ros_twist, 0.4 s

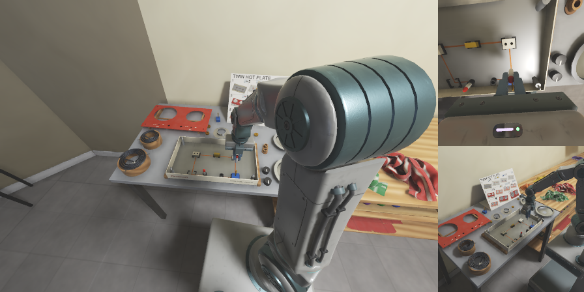R 411 151 105, 0 0 -100, 8 -100 0, 11. Base. Camera 1 164 633, 65 11 -75, 17 -99 0

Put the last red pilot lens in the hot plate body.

twist: {linear: {x: -0.128, y: 0.132, z: -0.044}, angular: {x: 0.00, y: 0.00, z: 0.00}}
gripper: {position: 0.008}
cmd_vel: {linear: {x: 0.000, y: 0.000}, angular: {z: 0.000}}
